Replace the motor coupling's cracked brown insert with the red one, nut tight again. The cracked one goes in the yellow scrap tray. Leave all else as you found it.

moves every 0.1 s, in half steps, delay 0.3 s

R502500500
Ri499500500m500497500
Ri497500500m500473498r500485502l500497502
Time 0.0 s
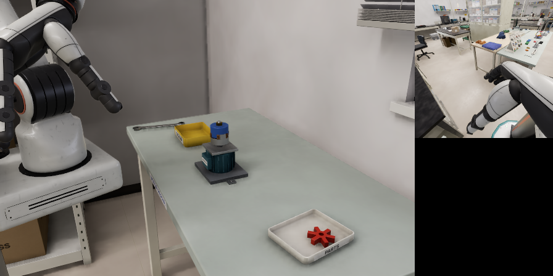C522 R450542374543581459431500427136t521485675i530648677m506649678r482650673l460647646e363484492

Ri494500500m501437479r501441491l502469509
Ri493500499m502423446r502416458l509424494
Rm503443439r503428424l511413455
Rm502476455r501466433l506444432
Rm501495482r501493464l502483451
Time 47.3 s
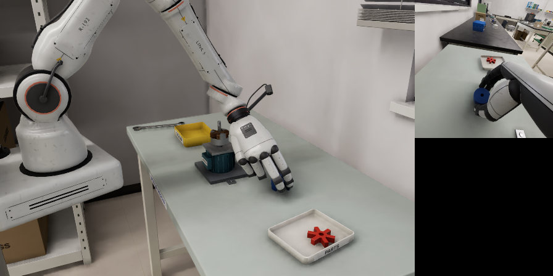C522 R550623474542591504512498401052t522529677i534601678m509602678r486560580l469559572e458485480

R498470498l502497506
R498450498499498504500l501499508
R500432500500496508500r500500503
R495416505498494513500t500501500r500500503
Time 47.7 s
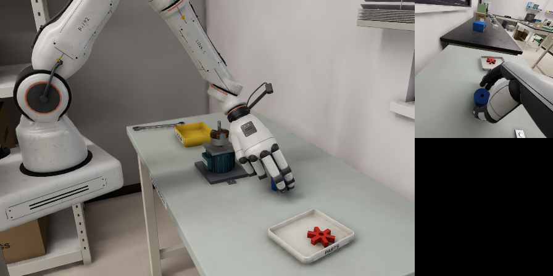C522 R550621474542591504512498401066t521522677i534610678m509610678r486558585l469557577e457485480

R484412513497492517500t500501500r500500503l500500502
R465416527498490519500r500500503
R449428539498490519500r500500503
R442434546495490517500
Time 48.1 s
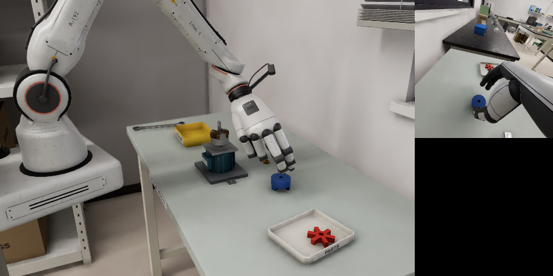C522 R548606475536593504515498401066t521522677i534610678m509610678r486557590l470555583e449479476

R438438547495490517500
R436442549496490519500
R434446550496490519500
R431458552496490519500
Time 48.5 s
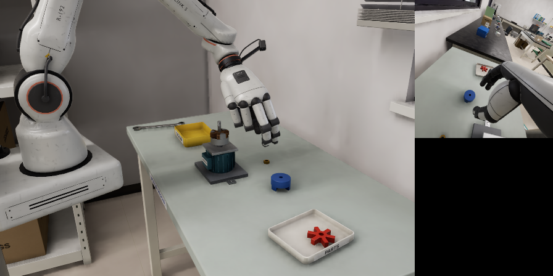C522 R537591484523597503523498403066t522523677i534610678m509610678r486557593l469555584e437472474

R429470555496490519500
R434488550497492517500
R445502542497494515500
R461516528498496511500
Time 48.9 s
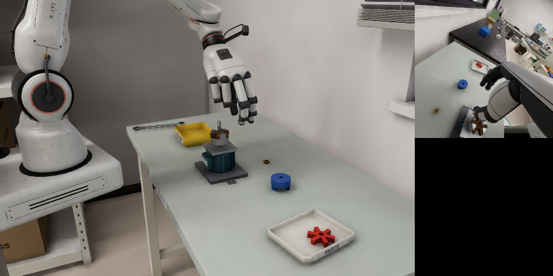C522 R522580494510599501531497405066t522523677i534610678m509610678r486557593l469555584e427469472

R477522517499498506500
R487528507
R494530501
R498530498
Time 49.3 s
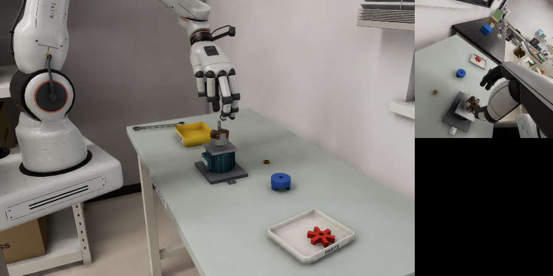C522 R511581503502600498535498406066t522523677i534610678m509610678r486557593l469555584e425469474

R500526498
R500514498
R500504498500498500500
hold
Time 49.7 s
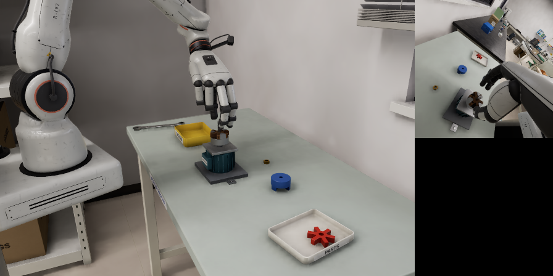C522 R510589503501600498535498406066t522523677i534610678m509610678r486557593l469555584e428470477

R498498498
hold
hold
hold
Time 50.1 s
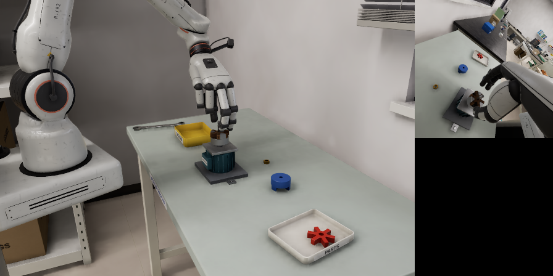C522 R510589503501600498535498407066t522523677i534610678m509610678r486557593l469555584e428470477

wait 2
R501508496500498500500t500505500i500495500m500495500
R501520494
R501526494500498500500t500505500i500495500m500495500
R499524496t499500500i500499500m501500500
R497522496t500507499i499496499m500497499r500500499l501500499
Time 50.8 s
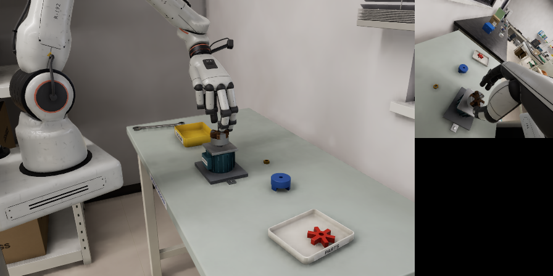C522 R510591503501600498536498407062t522525677i534608678m509608678r486557593l469555584e428470477

R500520498t500501500i500498500m500498500r500500501l501500500
R500512498t500505500i500497500m500497500r499500500
Rt501511498i500494499m500494499r500500497l500501497
Rt500499500i500501500m500501500r500500501l500500501
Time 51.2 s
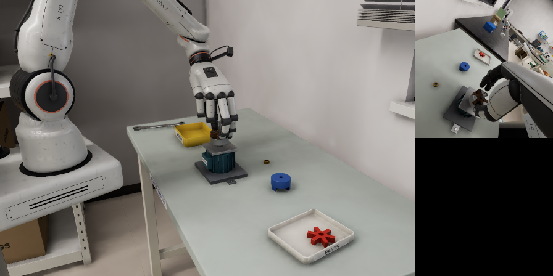C522 R510597502501600498537498407051t522531676i533603678m509603677r486557593l470555584e430471479

Ri500502500r500500501l500500501
Rt500497501i500503501m500499501
Rt500498500
Ri500501500m500496500
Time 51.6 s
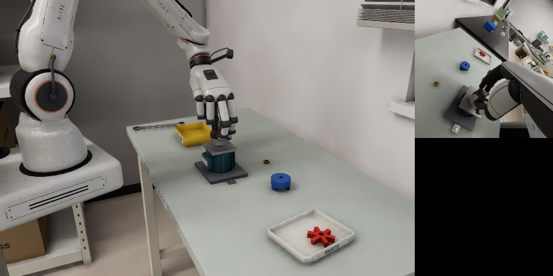C522 R510597502501600498537498407047t521533676i534601677m509601677r486557593l470556584e431471479

Rm500495500
Rm500495500
Rm500499500
Rt501508499i500496499m500497498r500500498l501500498
Rt501515498i499492499m500494497r500500496l501500496
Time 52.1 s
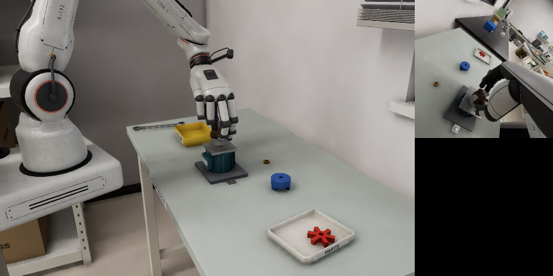C522 R510597502501600498537498407050t521530676i534604678m509598678r486557594l470555585e431471479

Rt501519497i499490499m500491497r500500496l501501496
Rt501516497r500500496l501501496
Rt501517497i499493499m499489497r500500496l501501496
Rt501517496i499492498m499488496r500501496
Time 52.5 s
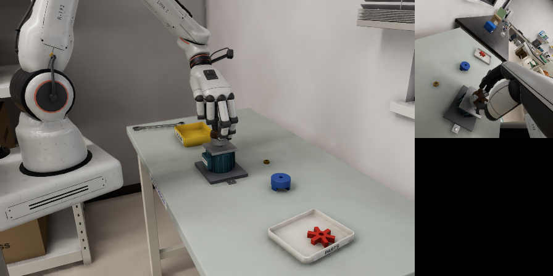C522 R510597502501600498537498407041t522535676i533598677m509598678r486557590l470556581e431471479

Rr500501496l500501497
Rr500501496l500501497
hold
R498496498m500488497r500501496l500501497
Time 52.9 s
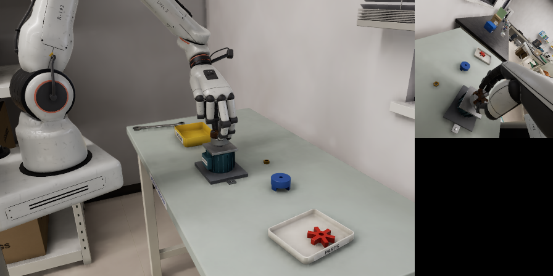C522 R510597502501600498537498407040t521536676i533597677m509597678r486558586l470557577e431471479

R500486498
R500472500
R500460500t501518496r499502498l500501499
R500454500
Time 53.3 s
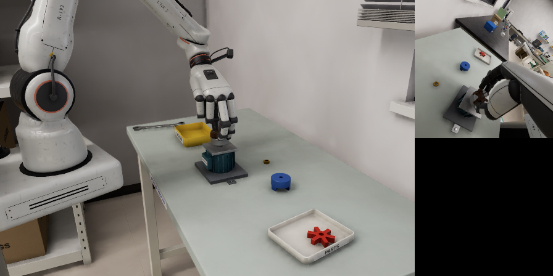C522 R510597502501600498537498407040t522536676i533597677m509597678r486558582l469558574e430471479

R500452500
R500446500
R498446502
R497452507
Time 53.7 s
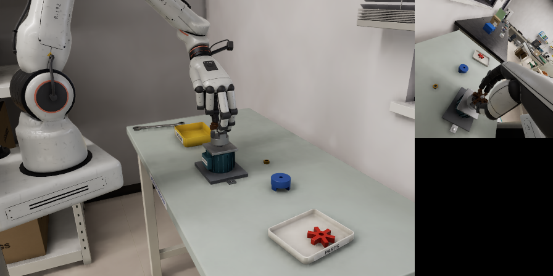C522 R510590502501600498537498407040t522536676i533597677m509597678r486560580l469560573e428470477

R491462518502500498500
R488478533501498496500
R479490557501498494500
R473502579502498491500
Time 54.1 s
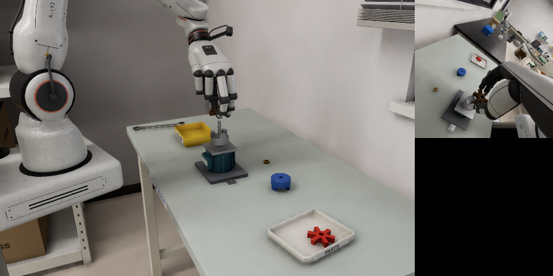C522 R509580504501600498537498407040t522536676i533597677m509596678r486560580l469560573e424468474

R467518592504498489500
R466534594504498487500
R467544590504498487500
R469548590506498489500
